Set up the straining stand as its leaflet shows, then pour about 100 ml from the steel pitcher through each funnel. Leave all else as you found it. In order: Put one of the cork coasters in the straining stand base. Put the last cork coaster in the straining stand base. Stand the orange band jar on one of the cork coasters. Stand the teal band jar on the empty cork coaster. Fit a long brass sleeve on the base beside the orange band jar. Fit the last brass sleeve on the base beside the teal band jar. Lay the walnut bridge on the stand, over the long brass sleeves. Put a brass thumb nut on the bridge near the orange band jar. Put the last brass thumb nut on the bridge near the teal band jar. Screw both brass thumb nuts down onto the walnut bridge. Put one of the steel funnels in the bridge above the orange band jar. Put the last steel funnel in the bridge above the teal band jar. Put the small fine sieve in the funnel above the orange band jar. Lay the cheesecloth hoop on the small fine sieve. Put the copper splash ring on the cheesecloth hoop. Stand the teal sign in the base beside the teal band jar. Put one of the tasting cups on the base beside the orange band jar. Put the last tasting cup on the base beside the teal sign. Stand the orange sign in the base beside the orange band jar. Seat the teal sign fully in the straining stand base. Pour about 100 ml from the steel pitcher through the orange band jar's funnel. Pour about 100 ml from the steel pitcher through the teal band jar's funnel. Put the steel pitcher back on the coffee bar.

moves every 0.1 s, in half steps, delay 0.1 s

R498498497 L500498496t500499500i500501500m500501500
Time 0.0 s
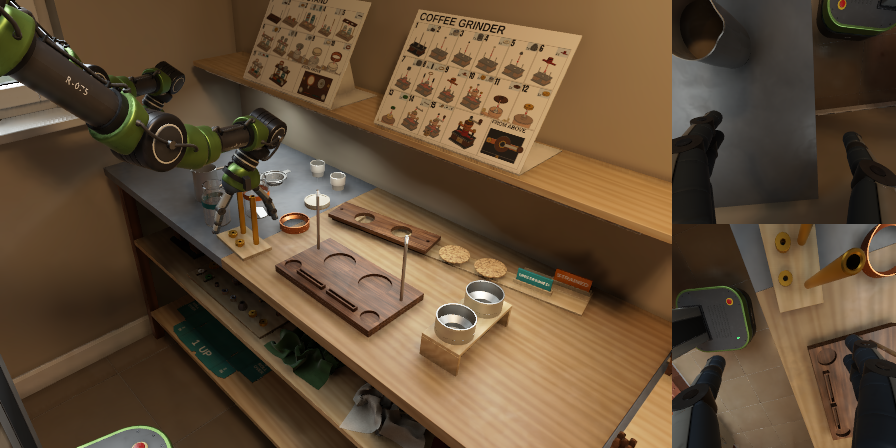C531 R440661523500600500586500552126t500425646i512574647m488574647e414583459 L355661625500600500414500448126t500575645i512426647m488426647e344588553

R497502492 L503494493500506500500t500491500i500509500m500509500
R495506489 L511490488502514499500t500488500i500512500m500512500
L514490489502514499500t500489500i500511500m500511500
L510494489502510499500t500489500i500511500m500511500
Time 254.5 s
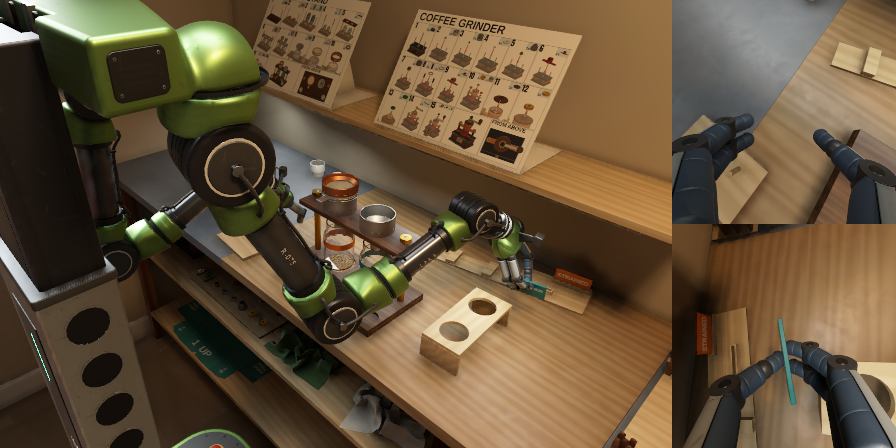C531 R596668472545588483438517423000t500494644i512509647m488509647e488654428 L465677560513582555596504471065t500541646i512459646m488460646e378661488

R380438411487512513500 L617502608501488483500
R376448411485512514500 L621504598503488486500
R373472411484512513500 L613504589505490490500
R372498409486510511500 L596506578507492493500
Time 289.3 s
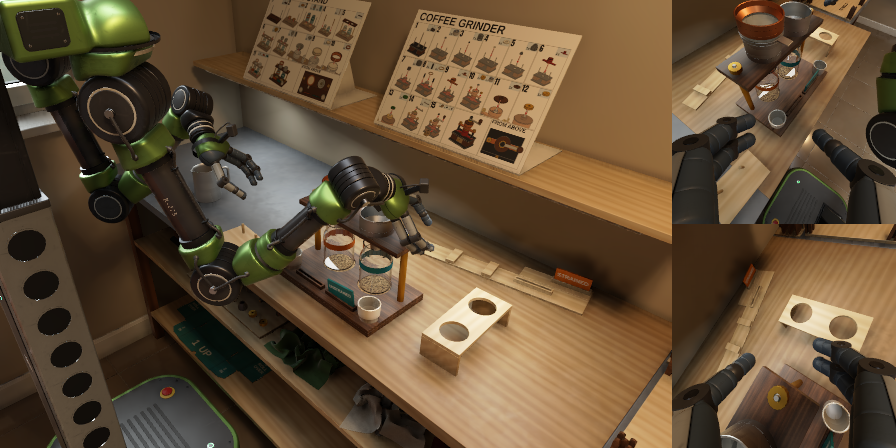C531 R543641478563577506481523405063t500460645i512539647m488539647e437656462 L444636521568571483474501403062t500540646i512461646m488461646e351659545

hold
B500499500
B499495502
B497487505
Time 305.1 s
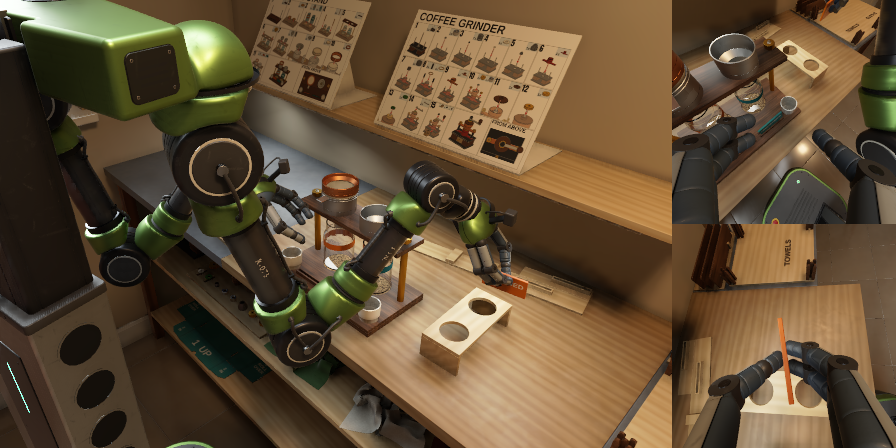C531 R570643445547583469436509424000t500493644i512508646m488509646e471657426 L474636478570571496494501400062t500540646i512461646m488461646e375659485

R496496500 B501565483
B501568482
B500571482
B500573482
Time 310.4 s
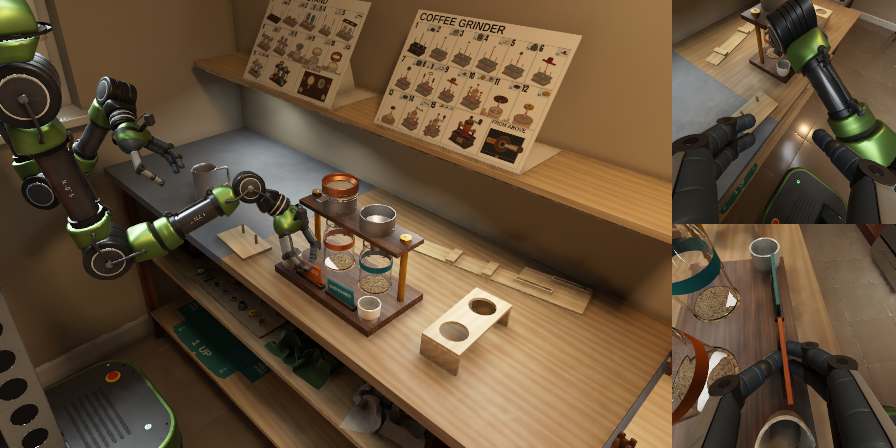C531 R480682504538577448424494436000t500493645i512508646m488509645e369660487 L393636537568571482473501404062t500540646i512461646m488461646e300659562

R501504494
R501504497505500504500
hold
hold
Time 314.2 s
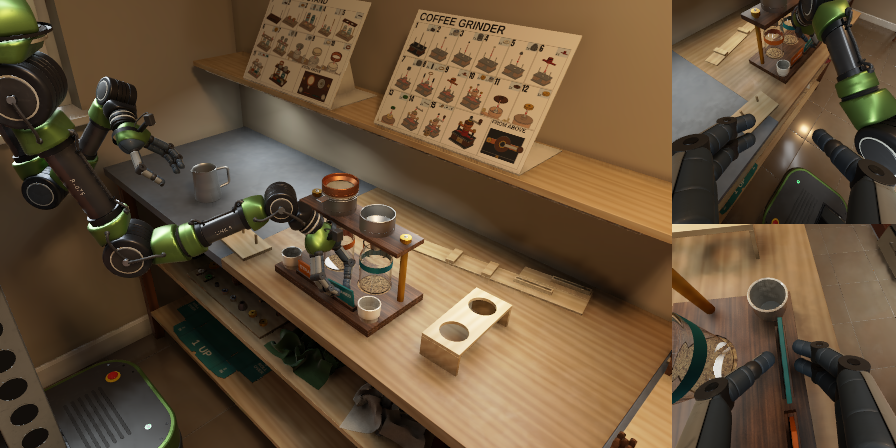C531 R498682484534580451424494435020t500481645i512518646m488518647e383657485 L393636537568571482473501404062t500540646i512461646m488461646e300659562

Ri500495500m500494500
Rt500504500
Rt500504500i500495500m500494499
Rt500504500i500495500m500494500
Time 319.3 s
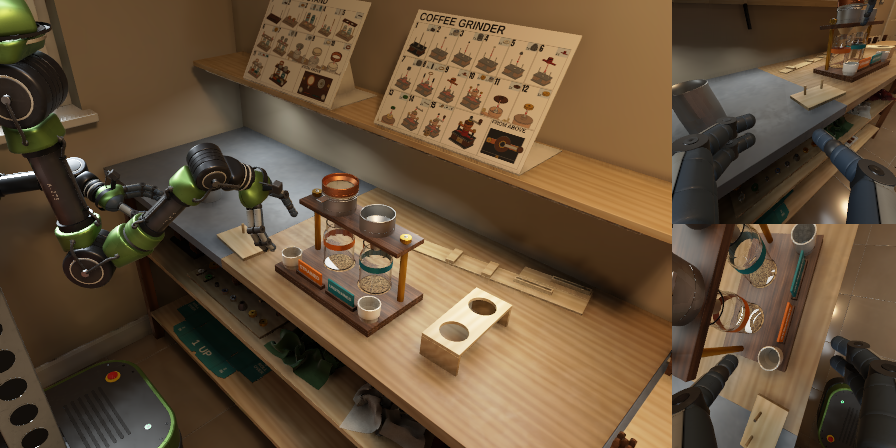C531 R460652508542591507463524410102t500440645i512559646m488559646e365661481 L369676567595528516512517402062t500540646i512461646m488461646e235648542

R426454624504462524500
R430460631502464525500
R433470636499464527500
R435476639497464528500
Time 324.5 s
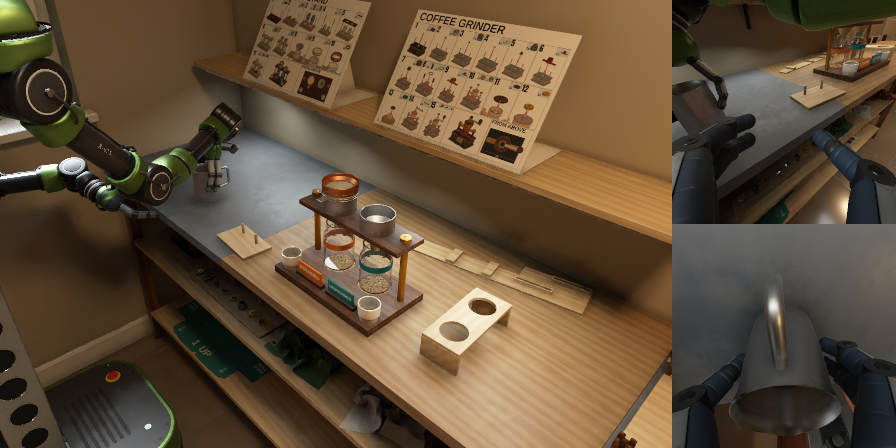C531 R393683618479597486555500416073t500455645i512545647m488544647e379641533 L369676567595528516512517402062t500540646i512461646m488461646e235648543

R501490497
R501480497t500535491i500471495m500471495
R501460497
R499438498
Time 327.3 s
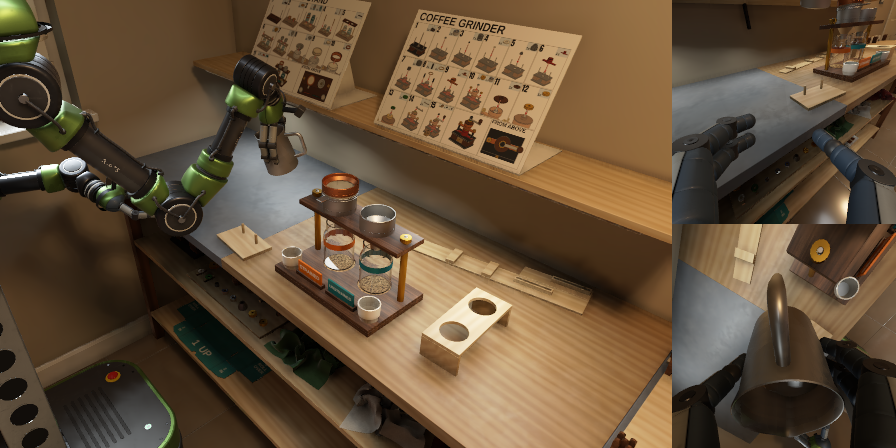C531 R462625551505599516479516404070t500457645i512545647m488543647e410640503 L369676567595528516512517402062t500540646i512461646m488461646e235648543

R601446446503510493500
R601448446503508493500
R602448448503508493500
R601450449503506493500
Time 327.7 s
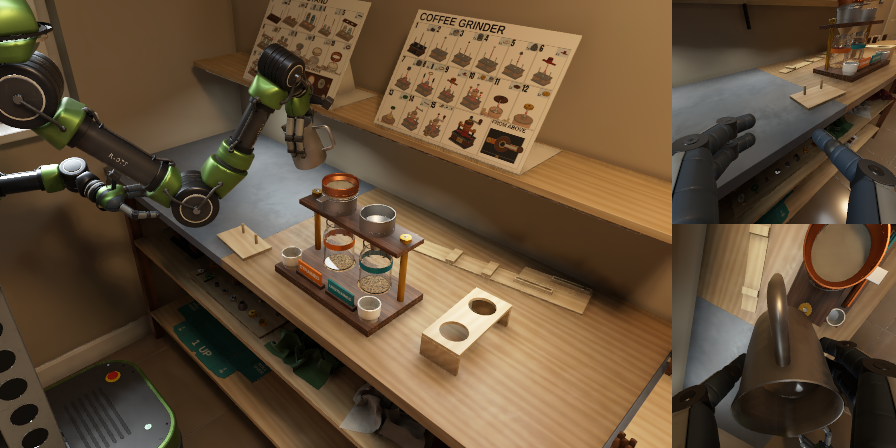C531 R478618544508598517474519405070t500457645i512545647m488543647e418633501 L369676567595528516512517402062t500540646i512461646m488461646e235648543

R601450449503506493500
R601452449500504493500
R603454450500504493500
R604454451500502493500
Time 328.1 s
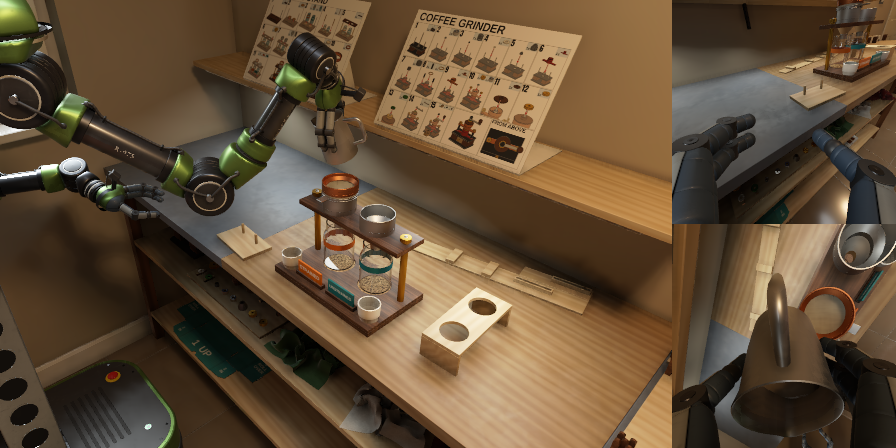C531 R499609534512598518471521406070t500457645i512545647m488543647e431620495 L369676567595528516512517402062t500540646i512461646m488461646e235648543

R604456451500502493500
R604458451499500491500
R604460451498498489500
R605464453496496491500
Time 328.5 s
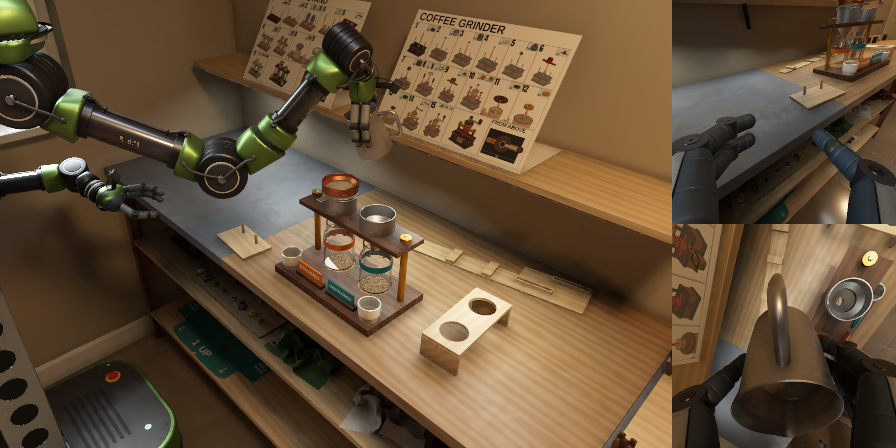C531 R519603525515597518472522407070t500457645i512545647m488543647e440605490 L370676567595528516512517402062t500540646i512461646m488461646e234648543

R605470456495492489500
R600478459492488488500
R579500468489482486500
R552526481485474484500
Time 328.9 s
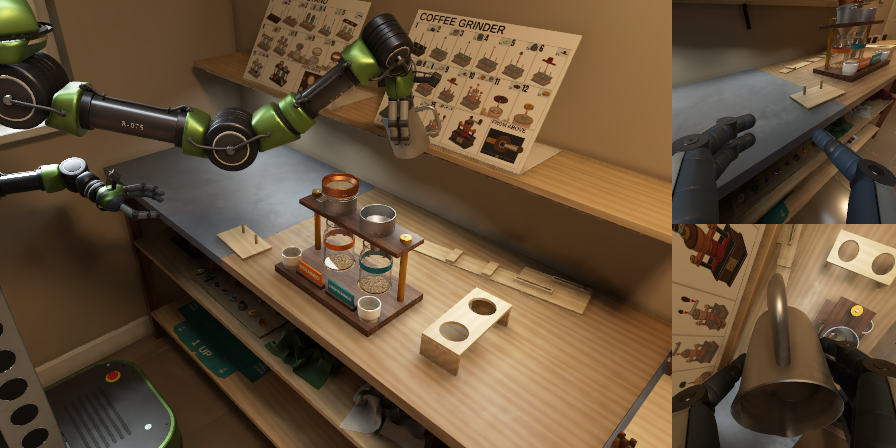C531 R538599518519597516478520405070t500457645i512545647m488543647e447586486 L370676567595528516512517402062t500540646i512461646m488461646e234648543

R506554501482470483500
R463570519480470484500
R428578532482474488500
R414578537486478490500
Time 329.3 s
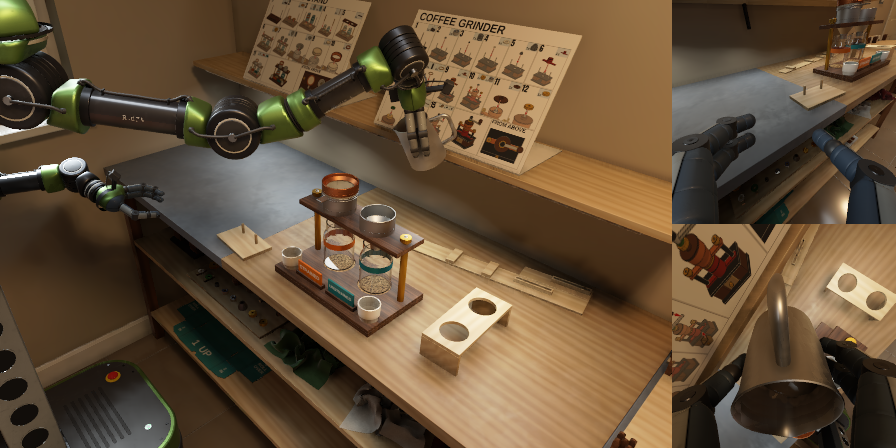C531 R539609518526596509496511401070t500457645i512545647m488543647e444596488 L370676566595528516512517402062t500540646i512461646m488461646e234648543

R409572535487482492500
R411566532488484493500
R424556526491486494500
R440548517494490494500
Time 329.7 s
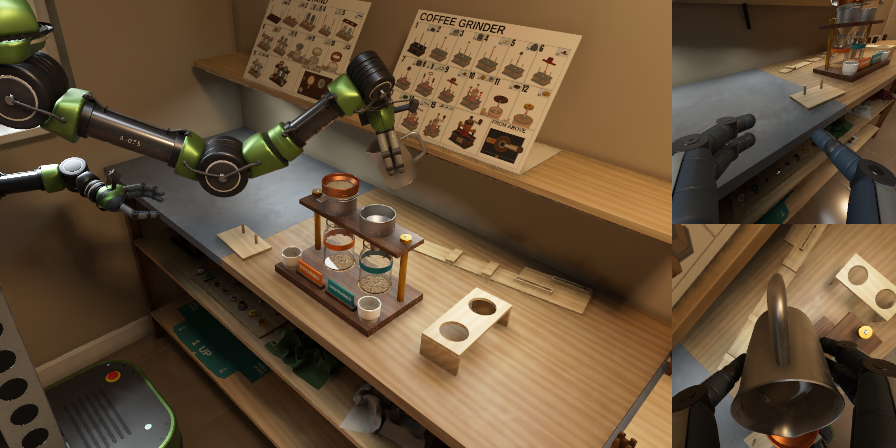C531 R524622523530595505507503400070t500457645i512545647m488543647e434616492 L369676567595528516512517402062t500540646i512461646m488461646e234648543

R465532508494494494500
R487516499497496495500
hold
R500496496
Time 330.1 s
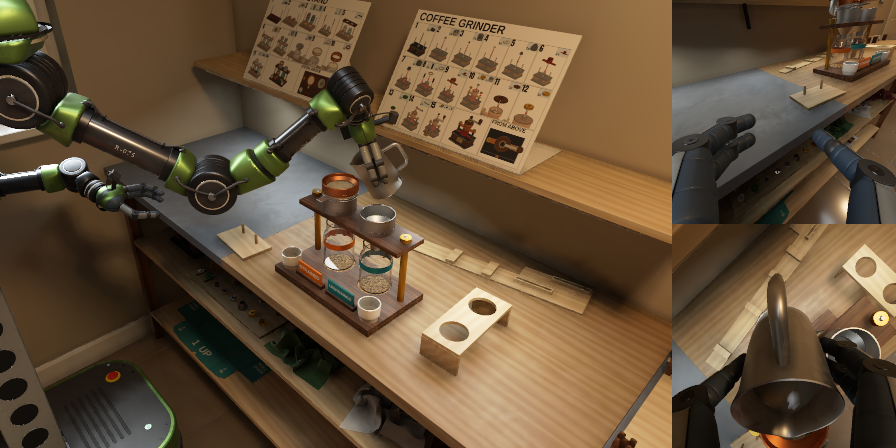C531 R519628524533594504511500401070t500457645i512545647m488543647e431622492 L369676567595528516512517402062t500540646i512461646m488461646e234648543

hold
hold
R496494500
hold
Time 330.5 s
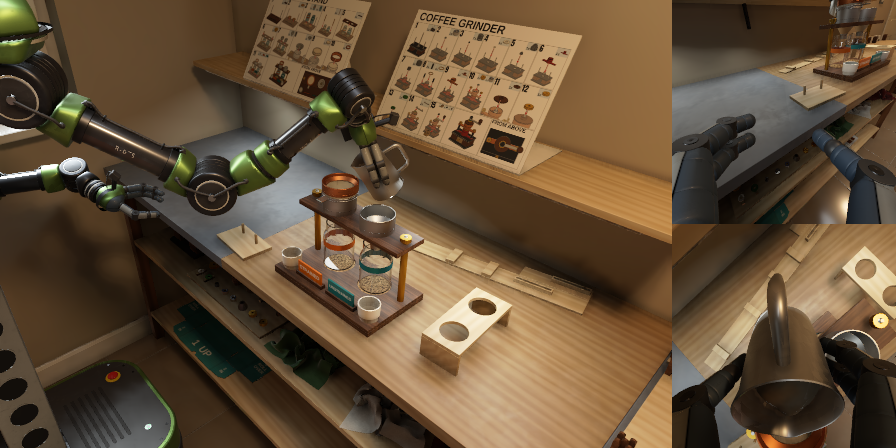C531 R520628524533594504512500401070t500457645i512545647m488543647e431622492 L370676567595528516512517402062t500540646i512461646m488461646e234648543

hold
R494494502
R492492503
hold
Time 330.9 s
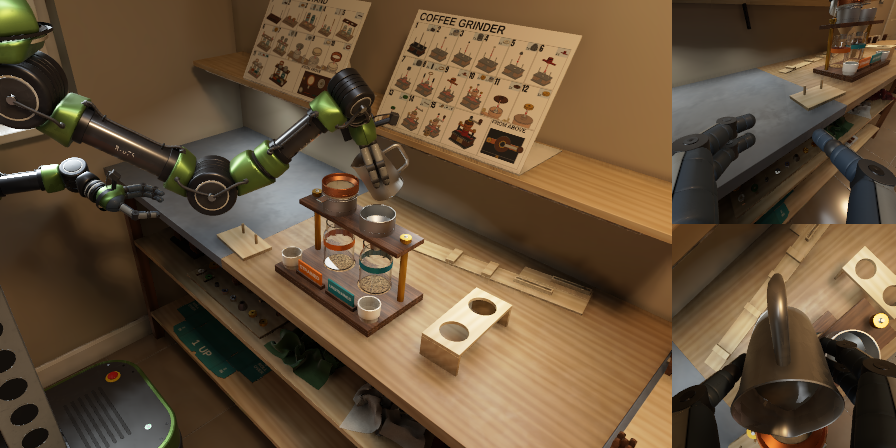C531 R520628524533594504512500401070t500457645i512545647m488543647e431622492 L369676567595528516512517402062t500540646i512461646m488461646e234648543

hold
hold
hold
hold
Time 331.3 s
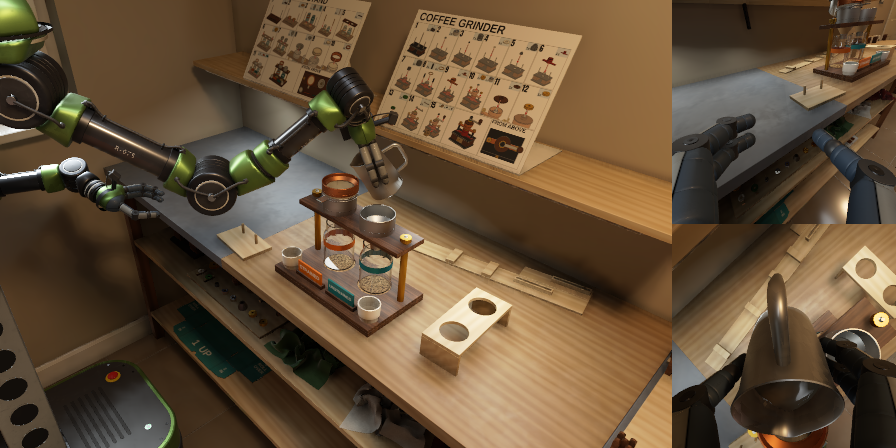C531 R519628524533594504511500401070t500457645i512545647m488543647e430622493 L369676567595528516512517402062t500540646i512461646m488461646e234648543

hold
hold
hold
hold
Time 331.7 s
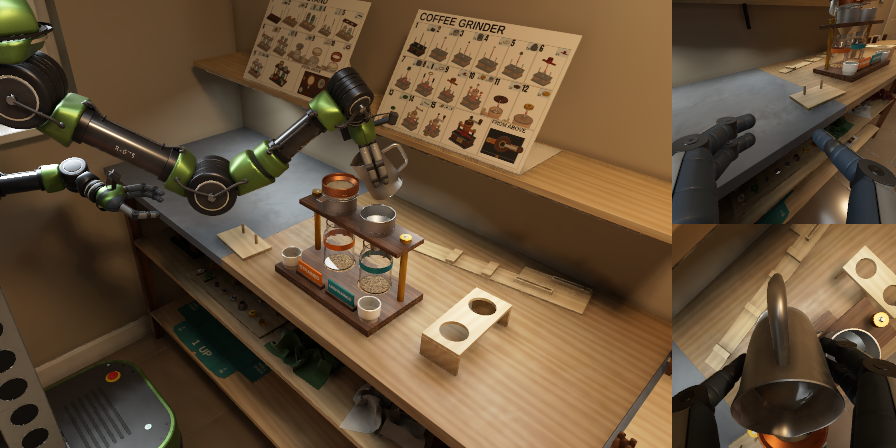C531 R519628524533594504512500401070t500457645i512545647m488543647e430622492 L369676567595528516512517402062t500540646i512461646m488461646e234648543

R494496502498500494500
R491498501495500489500
R491498501497500485500
R494496502499500484500
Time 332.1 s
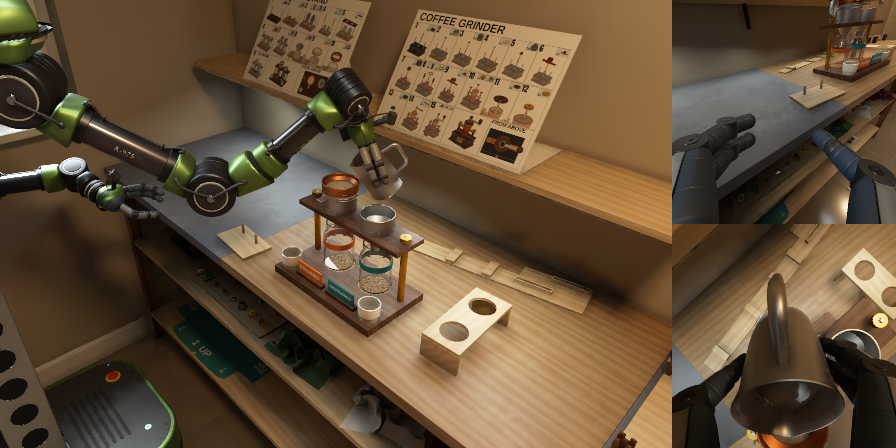C531 R519629524537593503511498401070t500457645i512545647m488543647e429624493 L370676567595528516512517402062t500540646i512461646m488461646e234648543

R496494500501500483500
R496494500500500481500
R496492500501500480500
R496492500502500482500
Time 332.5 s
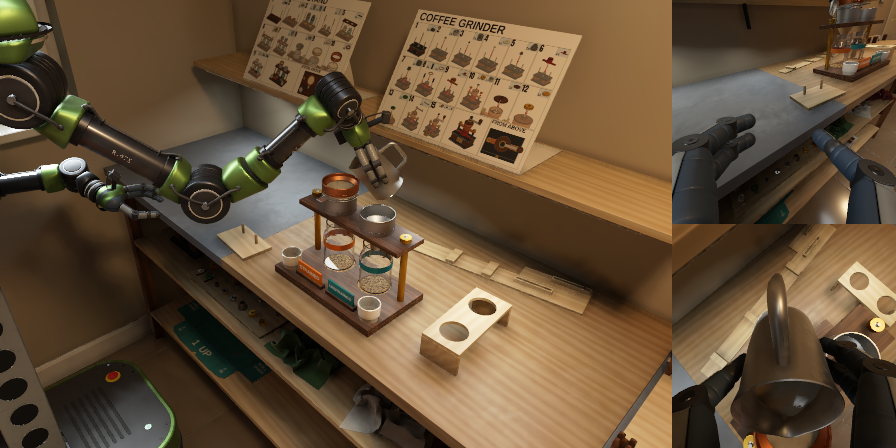C531 R519629524546589503511497401070t500457645i512545647m488543647e425629493 L369676567595528516512517402062t500540646i512461646m488461646e234648543

R496492500502500482500
R494492499502500484500
R496492500502500484500
R494492499501500487500
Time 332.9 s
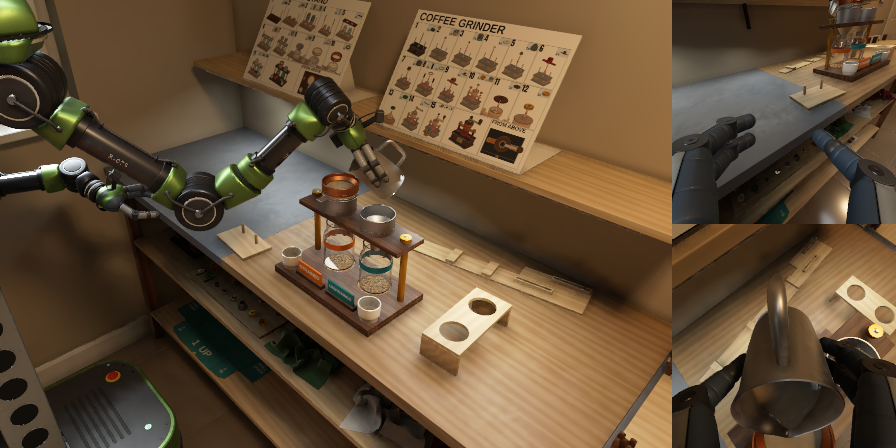C531 R519628525554584504511498401070t500457645i512544647m488543647e422632492 L369676567595528516512517402062t500540646i512461646m488461646e235648543

R496492500501500487500
R496492500501500490500
R496494500500500493500
R496494500500500493500
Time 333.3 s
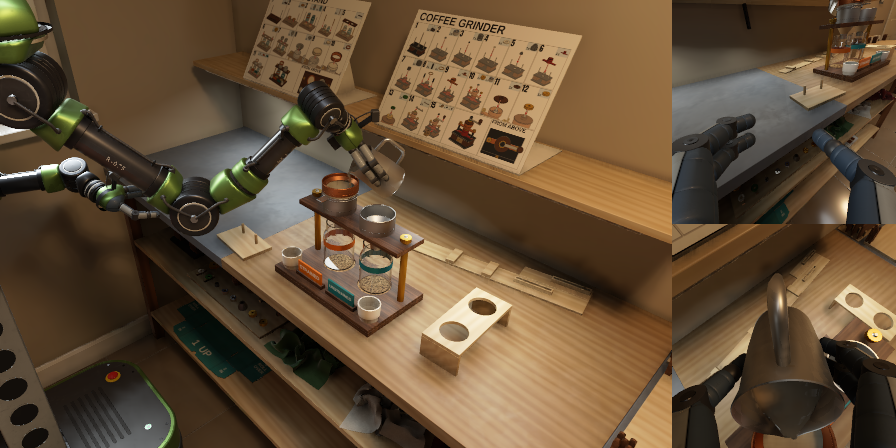C531 R519628525560580505511498401070t500457645i512544647m488543647e419635492 L369676567595528516512517402062t500540646i512461646m488461646e235648543

R494494499500500493500
R494492499500500493500
R494492499500500493500
R496494500501500494500
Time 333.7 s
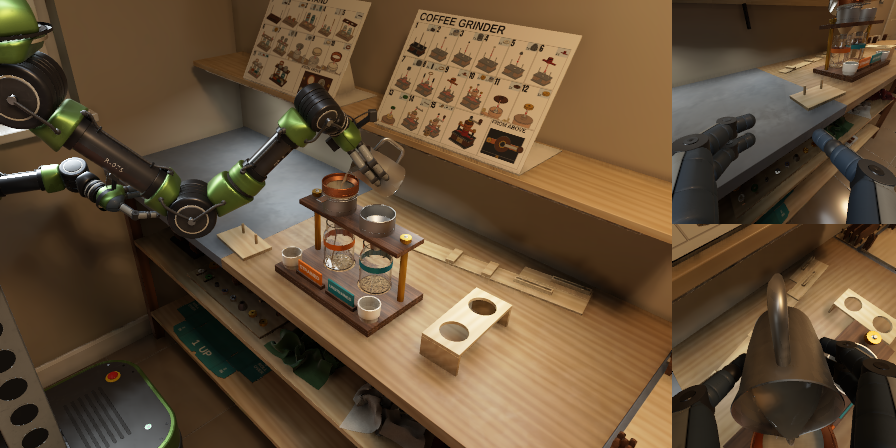C531 R519627524563578505511497401070t500457645i512544647m488543647e418636492 L370676567595528516512517402062t500540646i512461646m488461646e235648543

R494494502503500493500
R494492502502500492500
hold
R494492499500500493500
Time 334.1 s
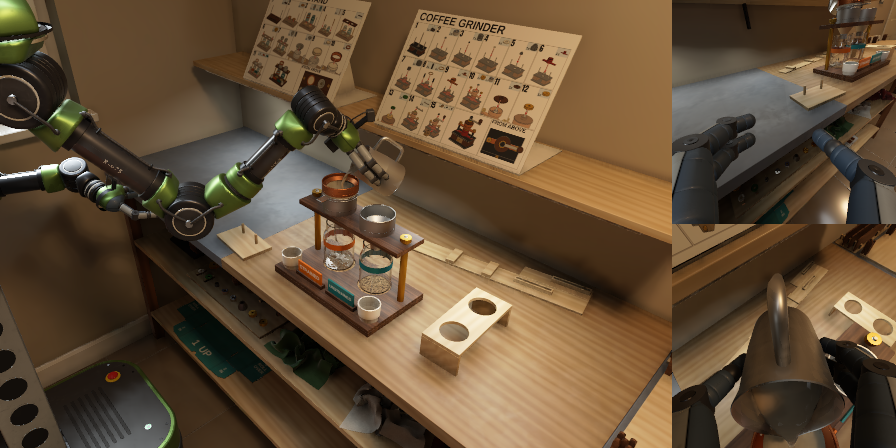C531 R519627525566575506511498401070t500457645i512544647m488543647e416637491 L369676567595528516512517402062t500540646i512461646m488461646e235648543

R496494500500500493500
R496494500500500493500
R496494500500500493500
R494492499500500493500
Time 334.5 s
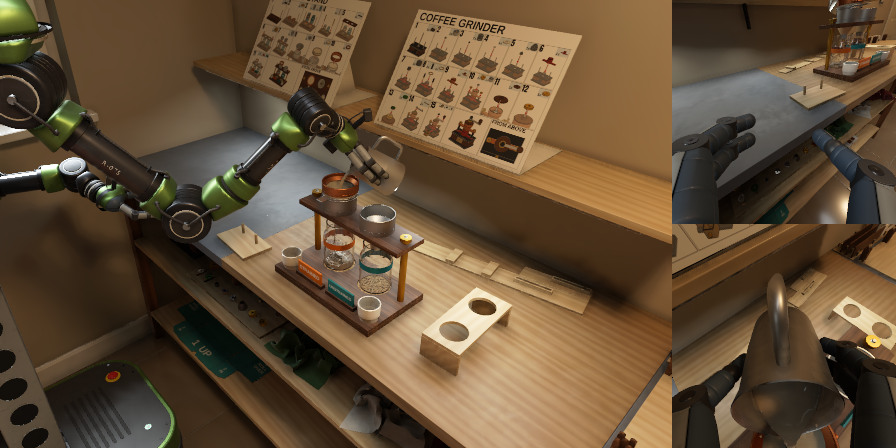C531 R519627525569572506511498401070t500457645i512544647m488543647e415639491 L369676567595528516512517402062t500540646i512461646m488461646e235648543

R494492499500500493500
R494494499502500492500
hold
R494494499501500494500
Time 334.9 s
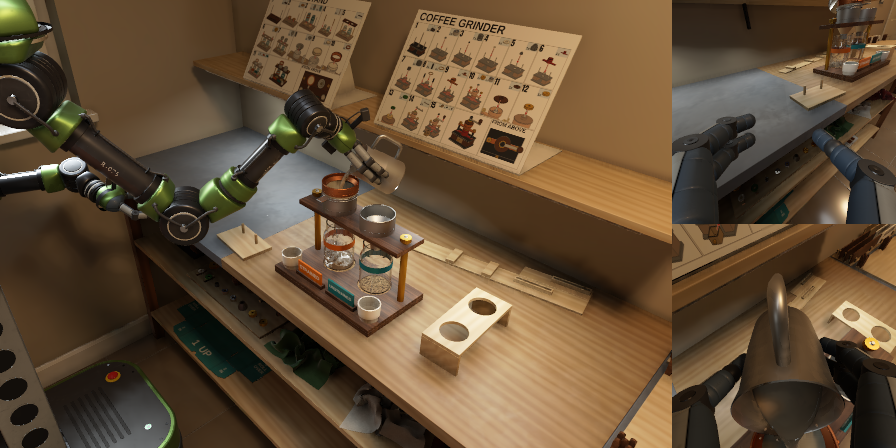C531 R519626525571570506510498401070t500457645i512545647m488543647e414640491 L369676567595528516512517402062t500540646i512461646m488461646e235648543

R496492500500500493500
R496492500500500493500
hold
R496494500501500497500
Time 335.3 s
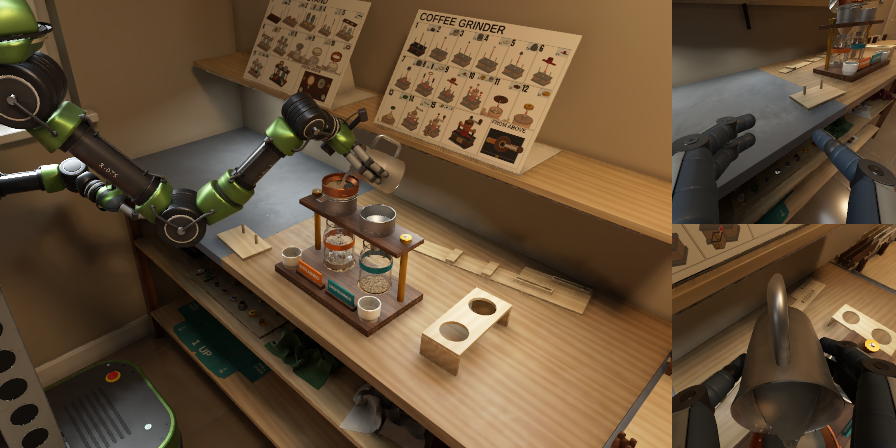C531 R519626525574567506510498401070t500457645i512545647m488543647e412641491 L369676567595528516512517402062t500540646i512461646m488461646e235648543

hold
hold
R494496499
hold
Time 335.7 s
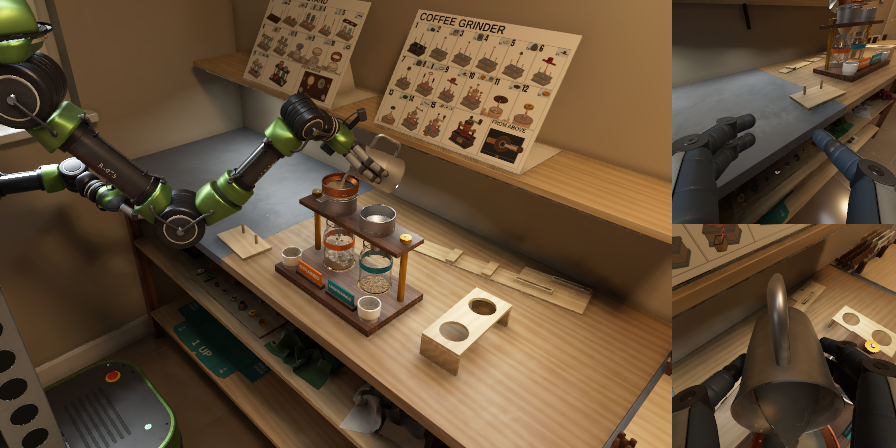C531 R519626525574566506510498401070t500457645i512545647m488543647e412641491 L369676567595528516512517402062t500540646i512461646m488461646e235648543

R497498499500500507500
R498500501498500516500
R500500500496500524500
R500500500497500528500
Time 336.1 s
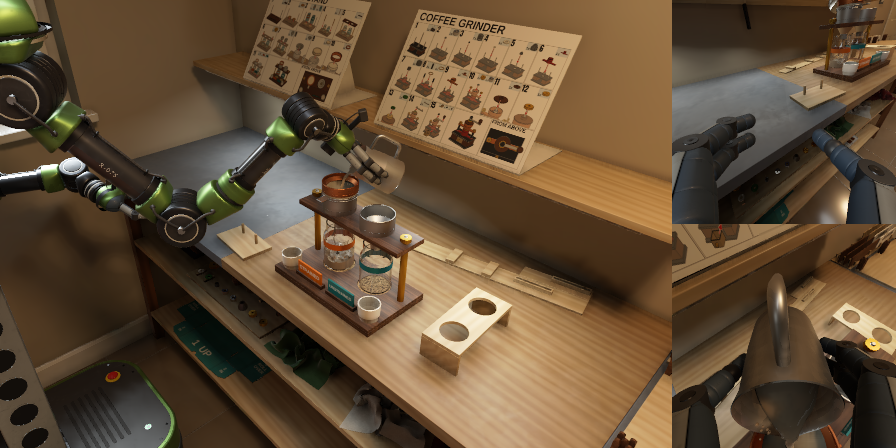C531 R519627525571571506510498401070t500457645i512545647m488543647e415639491 L369676567595528516512517402062t500540646i512461646m488461646e235648543

R500500500496500531500
R498500501498500530500
R498498501498500523500
R497498499498500516500
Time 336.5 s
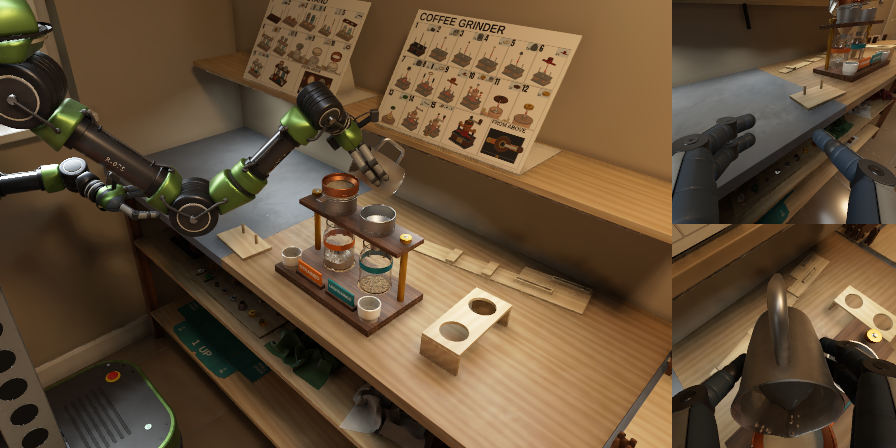C531 R519628525557582504511498401070t500457645i512545647m488543647e422632492 L370676567595528516512517402062t500540646i512461646m488461646e235648543

R497496499498500508500
hold
hold
R496494500
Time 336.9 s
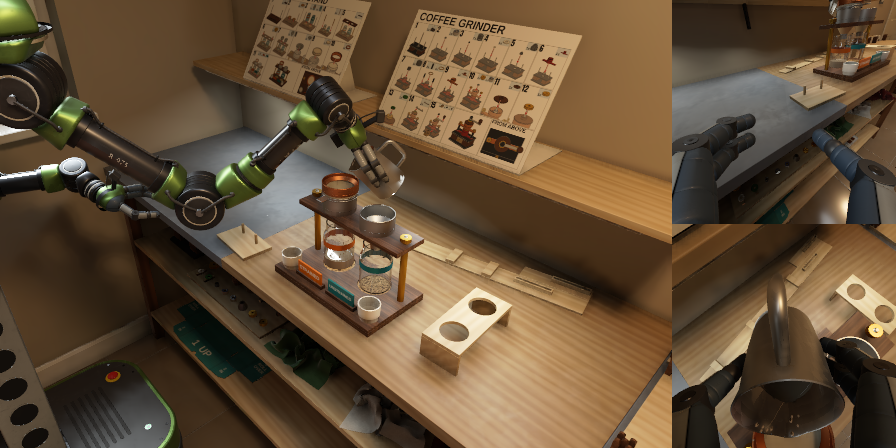C531 R519628525552585504511497401070t500457645i512545647m488543647e423631492 L369676567595528516512517402062t500540646i512461646m488461646e235648543

hold
hold
hold
hold
